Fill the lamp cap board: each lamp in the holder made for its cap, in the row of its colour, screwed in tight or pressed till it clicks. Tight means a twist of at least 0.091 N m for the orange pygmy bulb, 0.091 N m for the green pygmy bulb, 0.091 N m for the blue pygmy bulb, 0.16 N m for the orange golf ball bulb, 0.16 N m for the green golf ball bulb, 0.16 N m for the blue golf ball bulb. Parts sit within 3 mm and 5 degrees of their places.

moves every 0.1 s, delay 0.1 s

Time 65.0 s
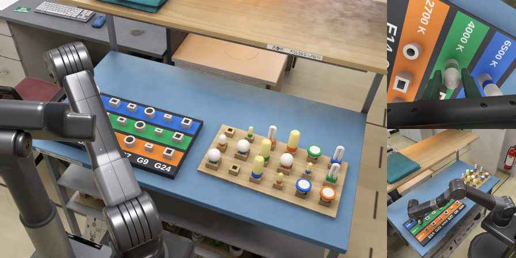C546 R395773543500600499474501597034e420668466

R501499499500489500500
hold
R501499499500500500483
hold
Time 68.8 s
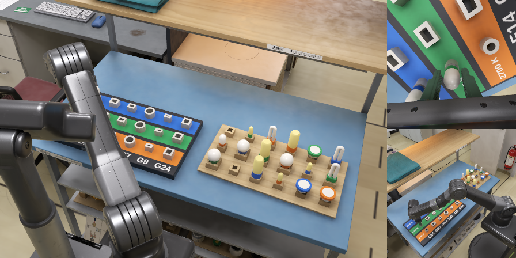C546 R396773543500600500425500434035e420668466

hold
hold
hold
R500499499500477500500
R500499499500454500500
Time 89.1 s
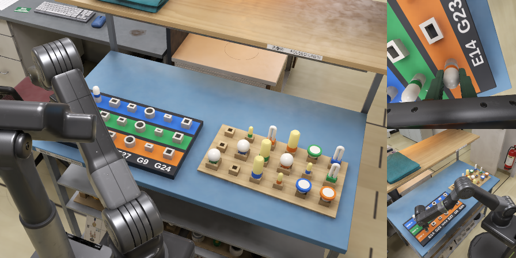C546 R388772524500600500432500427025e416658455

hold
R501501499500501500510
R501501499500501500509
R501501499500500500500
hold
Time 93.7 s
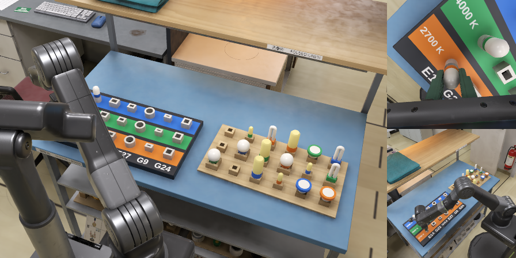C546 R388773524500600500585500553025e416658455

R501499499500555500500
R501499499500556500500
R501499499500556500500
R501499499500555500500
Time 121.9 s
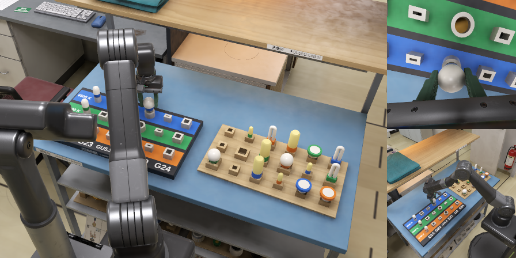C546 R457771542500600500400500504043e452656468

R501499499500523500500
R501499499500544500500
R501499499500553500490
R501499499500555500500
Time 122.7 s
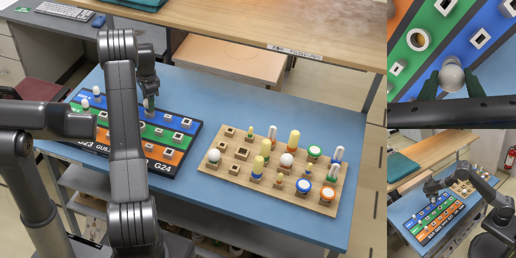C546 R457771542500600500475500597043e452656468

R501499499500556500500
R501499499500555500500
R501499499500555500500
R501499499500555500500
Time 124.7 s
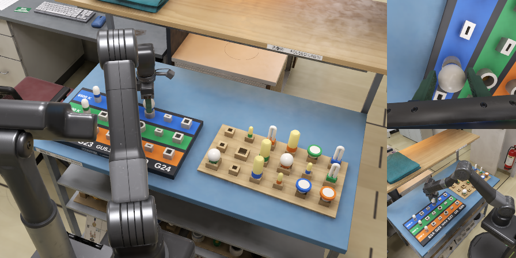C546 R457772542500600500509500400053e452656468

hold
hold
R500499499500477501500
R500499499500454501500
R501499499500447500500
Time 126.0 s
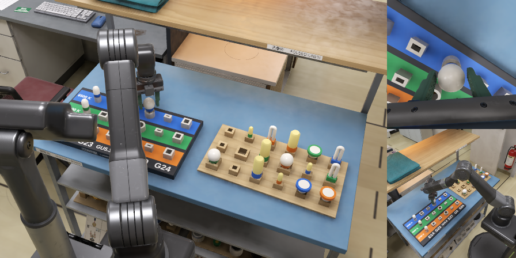C546 R457771542500600500592500539053e452656468

R501499499500446500500
R501499498500446500500
R500499499500446500500
R500499499500446500500
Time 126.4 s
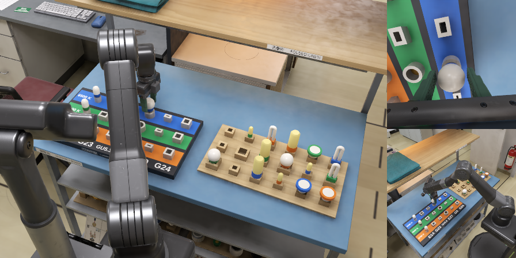C546 R457771542500600500534500594053e452656468

R501499499500450500500
R501499498501469500500
R501499498501489500500
R500499499500498500500
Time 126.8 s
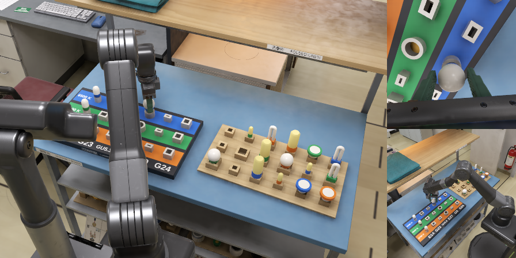C546 R457771542500600500477500597053e452656468

R500499499500500500484
hold
hold
hold
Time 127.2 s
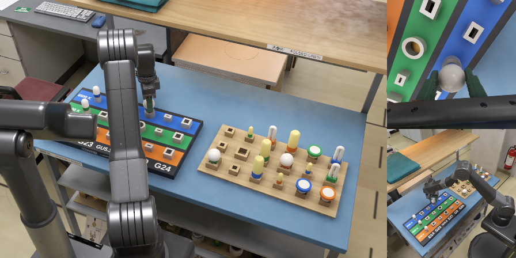C546 R457771542500600500476500597044e452656468

R501499499500504500500
R501499499500523500500
R501499499500544500500
R501499499500554500490
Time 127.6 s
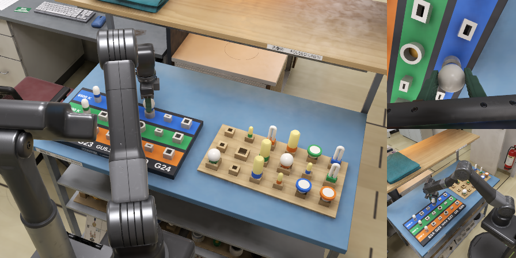C546 R457771542500600500500500600043e452656468

R501499499500555500500
R501499499500555500500
R501499499500555500500
R501499499500555500500
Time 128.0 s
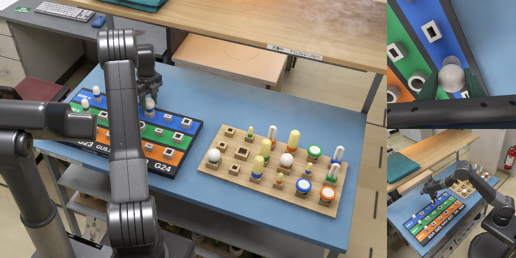C546 R457772542500600500574500567043e452657468

R501499498500555500500
R501499498500555500500
R500499498500555500500
R500499498500555500500
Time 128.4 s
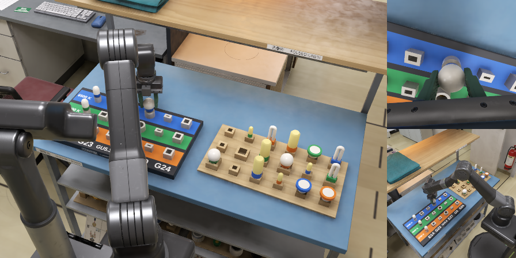C546 R457772542500600500600500490043e452657468

R500499499500555500500
R501499499500555500500
R501499499500555500500
R501499499500556500500
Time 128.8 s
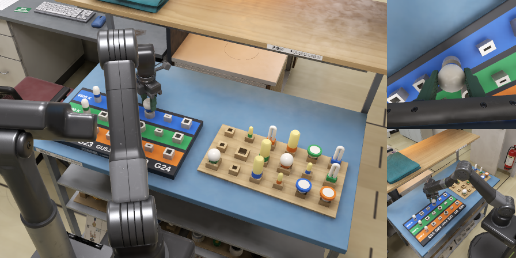C546 R457772542500600500551500414043e452657468

R500499499500556500500
R500499499500555500500
R500499499500555500500
R500499499500555500500
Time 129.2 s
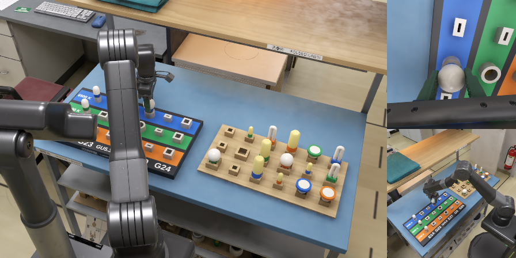C546 R457772542500600500470500405043e452657468

R500499499500555500500
R500499499500555500500
R501499499500551500510
R501499499500531500500
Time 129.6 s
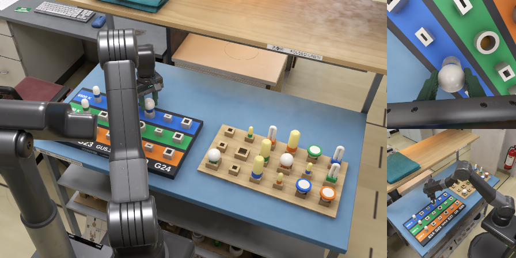C546 R457772542500600500410500456043e452657468

hold
hold
R500499498500499500500
hold
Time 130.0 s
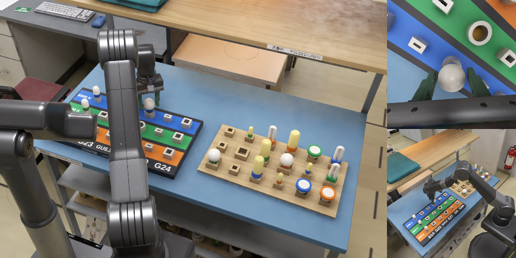C546 R457772542500600500407500464053e452657468

hold
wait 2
R501499499500477500500
R501499499500454500500
R501499499500446500500
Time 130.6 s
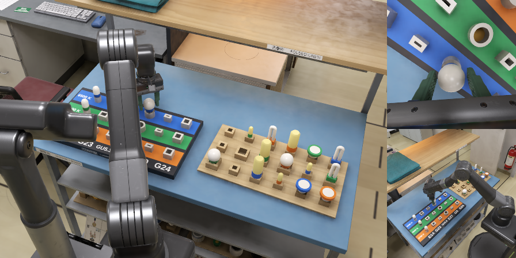C546 R457772542500600500413500451053e452657468

R500499499500445500500
R500499499500445501500
R500499499500445501500
R501500498500445500500
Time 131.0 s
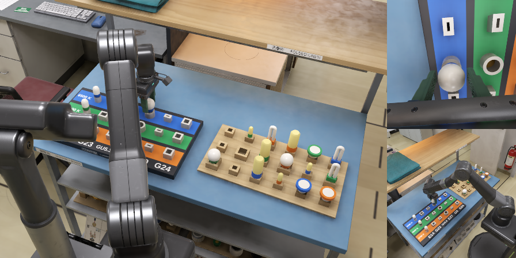C546 R457772542500600500477500403053e452657468

R501500498500445500500
R500499499500446500500
R501498499500446500500
R501499499500445500500
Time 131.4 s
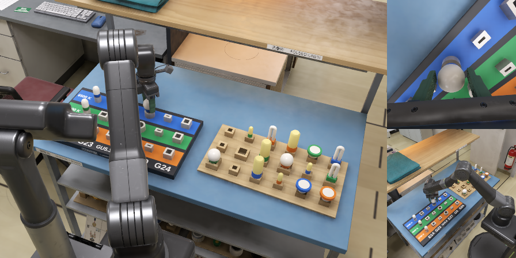C546 R457772542500600500564500423053e452657469

R501499499500445500500
R500499499500445500500
R500499499500445501500
R500499498500445501500
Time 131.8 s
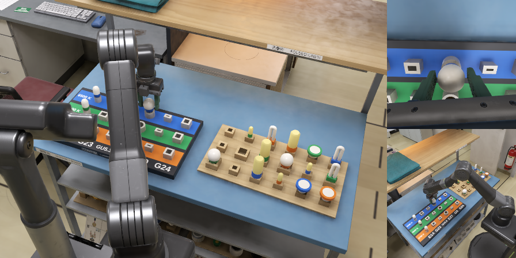C546 R457772542500600500599500486053e451657469

R501499498500446500500
R501499499501446500500
R500499499501445500500
R500499499500445500500
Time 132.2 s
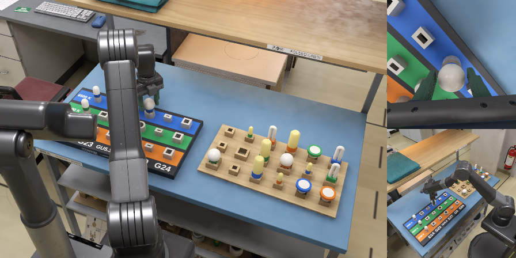C546 R457772542500600500577500563053e452657468

R500499499500445500500
R501499499500445500500
R501499498500449500500
R501499499501469500500
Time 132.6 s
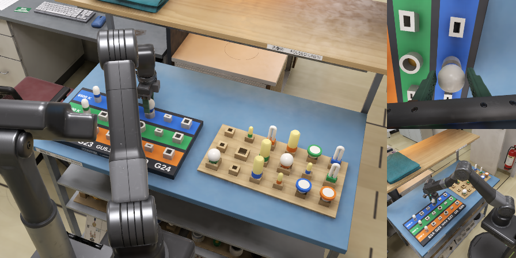C546 R457772542500600500495500600053e452657469

R500499499501489500500
hold
R500499499500500500484
R501499499
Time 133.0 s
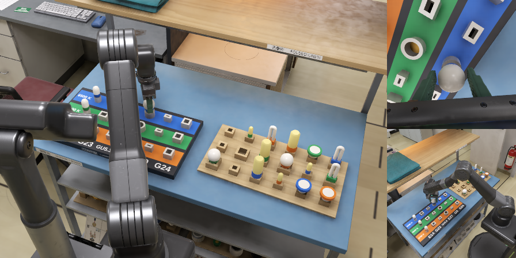C546 R457772542500600500477500597053e452657468

hold
hold
hold
hold
R501499499500504500500
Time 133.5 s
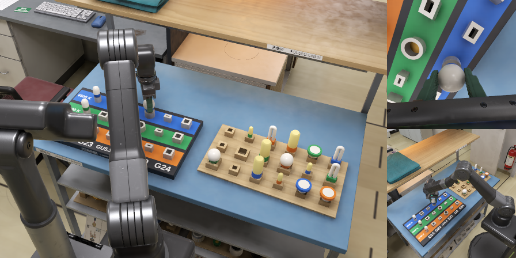C546 R457772542500600500477500597043e452657468

R501499499500523500490
R501499499500544500500
R501499499500554500500
R501499499500555500500
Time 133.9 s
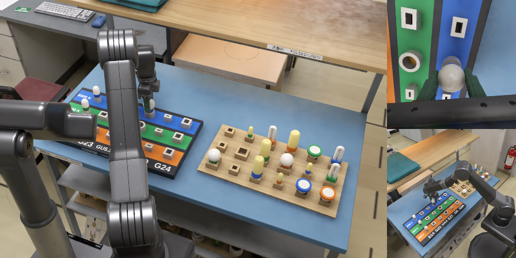C546 R457772542500600500531500595043e452657468

R500499499500555500500
R500499499500555500500
R500499499500555500500
R501499498500555500500
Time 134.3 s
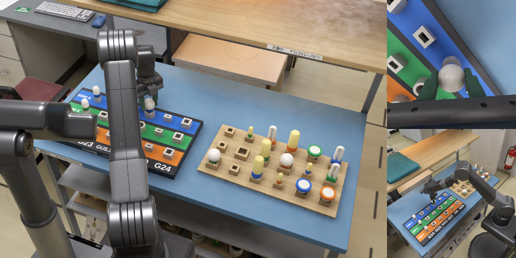C546 R457772542500600500591500541043e452657469

R501499498500555500500
R501499499500555500500
R500499499500555500500
R500499499500555500500
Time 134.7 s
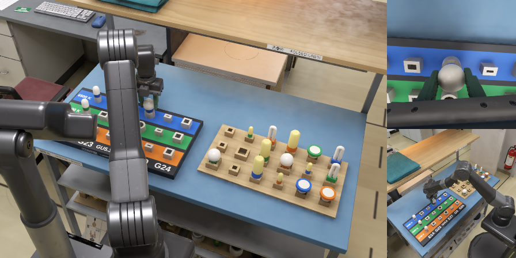C546 R457772542500600500595500469043e452657469

R500499499500555500500
R500499499500556500500
R500499499500556500500
R501499499500555500500
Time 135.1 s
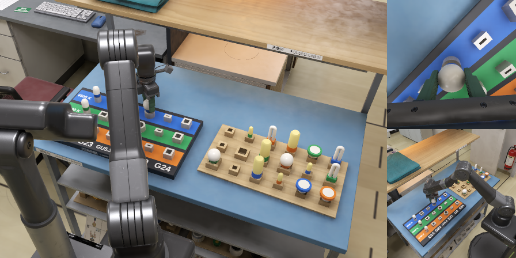C546 R457772542500600500541500409043e452657469

R500499499500555500500
R500499499500555500500
R500499499500555500500
R500499499500555500500
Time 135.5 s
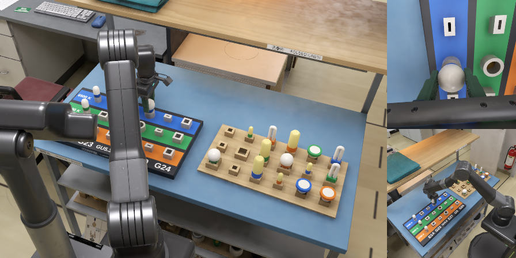C546 R457773542500600500460500408043e452657469

R500499499500555500500
R500499499500551500510
R500499499500531500500
hold
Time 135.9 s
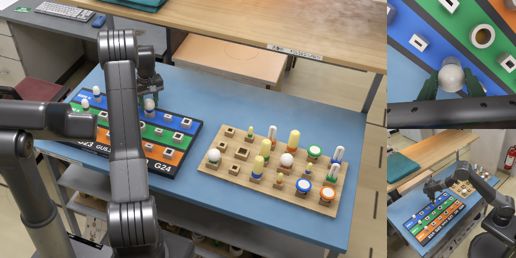C546 R457773542500600500408500462043e452657469

hold
R501499498500499500500
hold
hold
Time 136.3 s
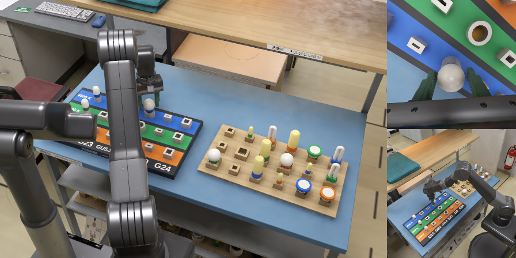C546 R457773542500600500407500464053e451657469

hold
hold
R500499499500477500500
R500499499500455500500
R501500499500447500500
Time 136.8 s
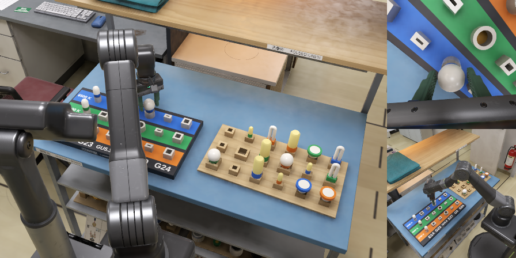C546 R457773542500600500418500443053e451657469

R501500499500446500500
R501499499500446500500
R500498499500446501500
R500499498500446501500
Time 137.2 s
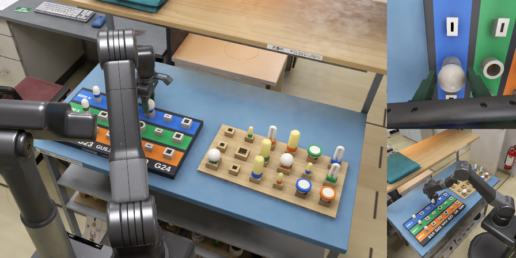C546 R457773542500600500495500400053e451657469

R501499498500447500500
R501499499500447500500
R500499499500446500500
R500499499500446500500
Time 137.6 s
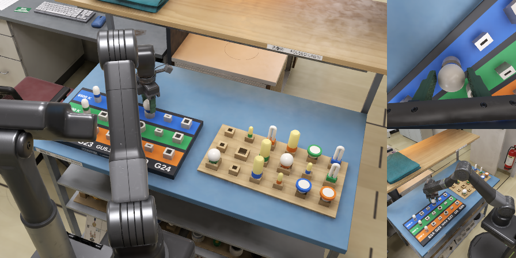C546 R457773542500600500561500421053e452657469

R500499499500450500500
R501499499500469500500
R501499499500489500500
hold
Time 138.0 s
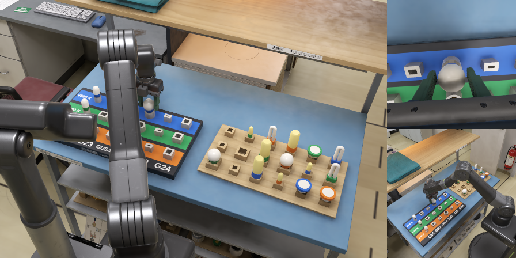C546 R457773542500600500595500468053e451657469

R501499498500500500484
hold
hold
R500499499
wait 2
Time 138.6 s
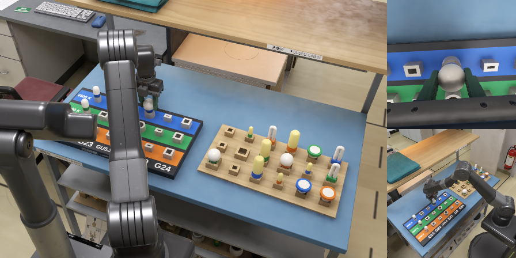C546 R457773542500600500595499468043e451657469

R501499499501504501500
R501499499501523500492
R501499499500544500500
R500499499500553500500
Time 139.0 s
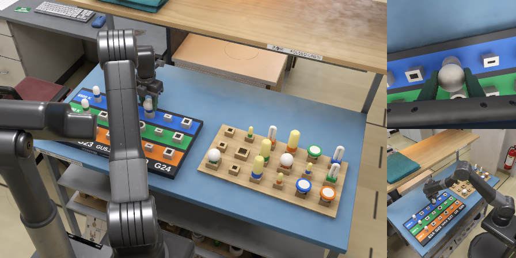C546 R457773542500600500585500447042e451657469

R501499499500554500500
R501499499500554500500
R501499499500554500500
R501499499500554500500
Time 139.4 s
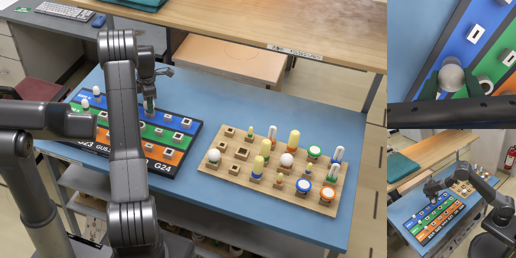C546 R457773542500600500519500402042e452657469

R501499499500554500500
R501499499500554500500
R501499499500555500500
R501499498500555500500
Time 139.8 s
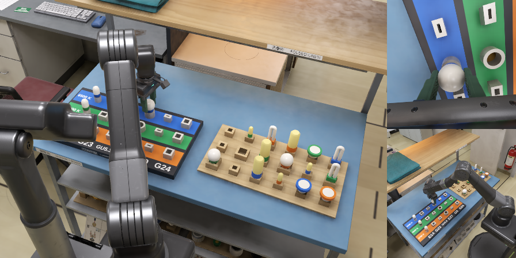C546 R457773542500600500441500419042e452657469

R501499498500550500511
R501499498500530500500
hold
R500499499
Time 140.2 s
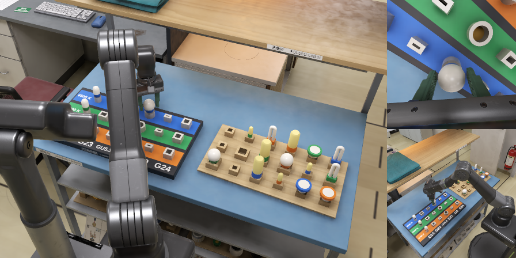C546 R457773542500600500406500465053e452657469

hold
hold
hold
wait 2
R501499499500479500500
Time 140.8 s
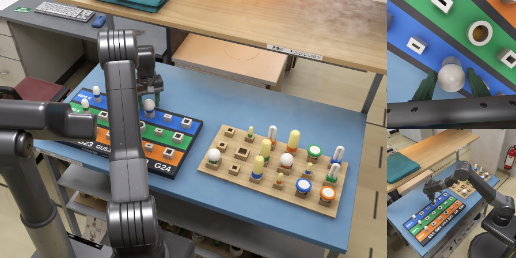C546 R457773542500600500406500465053e452657469

R501499499500459500500
R500499498500452500500
R500499498500452500500
R501499499500451500500
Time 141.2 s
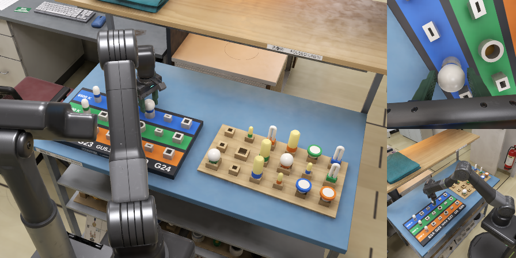C546 R457773542500600500441500419053e451657469

R501499499500451500500
R501499499500452501500
R500499499500452501500
R500499499500452500500
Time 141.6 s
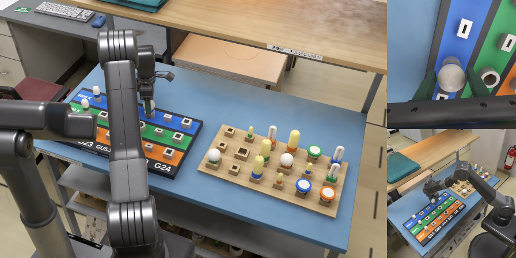C546 R457773542500600500511500401053e452657469

R500499499501451500500
R501499498500451500500
R501499498500452500500
R500499499500452500500
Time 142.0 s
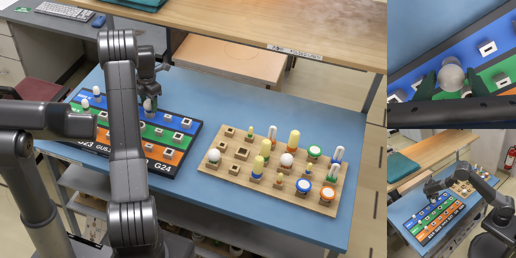C546 R457773542500600500575500434053e452657469

R500499499500451500500
R501499499500451500500
R501499499500455500500
R501499499500472500500
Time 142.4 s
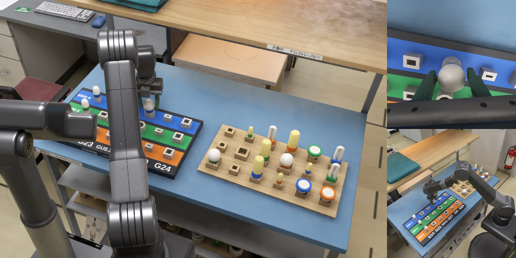C546 R457773542500600500600500501053e451657469

hold
hold
R500499498500500500484
hold
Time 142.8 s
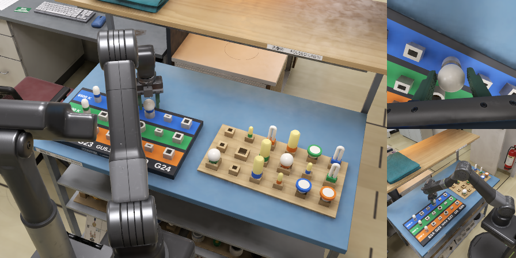C546 R457773542500600500599500517053e452657469

hold
hold
hold
hold
